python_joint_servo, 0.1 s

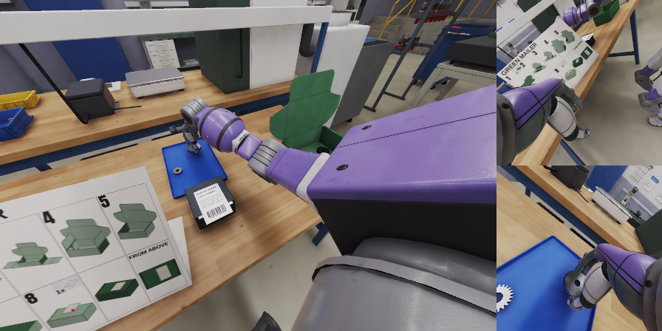R joints 77 28 -22 62 24 -68 21, 688 -340 41, 0 0 -100, 96 -26 0, 53, tips 15 11 124, 24 80 126, 6 80 125, -10 42 56. L joints 75 127 -76 130 140 -41 -81, 249 371 134, 0 0 -100, -57 82 0, 42, tips 15 -18 124, 21 -75 125, 4 -75 126, -13 -76 122. Torso joints 402. Base. Head -50 45. Camera 148 -62 484, 45 -54 -71, -77 -64 0
right.servo_j([1.335, 0.494, -0.392, 1.079, 0.413, -1.189, 0.360])
right.gripper.move(0.053)
right.move_thumb(0.015, 0.011, 0.124)
right.move_index(0.024, 0.080, 0.126)
right.move_middle(0.006, 0.080, 0.125)
right.move_ring(-0.010, 0.042, 0.056)
left.servo_j([1.312, 2.214, -1.325, 2.276, 2.452, -0.718, -1.408])
left.gripper.move(0.042)
left.move_thumb(0.015, -0.018, 0.124)
left.move_index(0.021, -0.075, 0.125)
left.move_middle(0.004, -0.075, 0.126)
left.move_ring(-0.013, -0.076, 0.122)
torso.move(0.402)
base.move(0.000, 0.000, 0.000)
head.move(-0.873, 0.786)

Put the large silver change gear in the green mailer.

right.servo_j([1.346, 0.508, -0.384, 1.127, 0.421, -1.242, 0.363])
right.gripper.move(0.039)
right.move_thumb(0.016, 0.022, 0.123)
right.move_index(0.023, 0.075, 0.125)
right.move_middle(0.006, 0.074, 0.124)
right.move_ring(-0.010, 0.043, 0.055)
left.servo_j([1.312, 2.215, -1.326, 2.276, 2.452, -0.717, -1.409])
left.move_thumb(0.015, -0.019, 0.124)
left.move_middle(0.004, -0.074, 0.126)
left.move_ring(-0.013, -0.075, 0.122)
head.move(-0.871, 0.786)
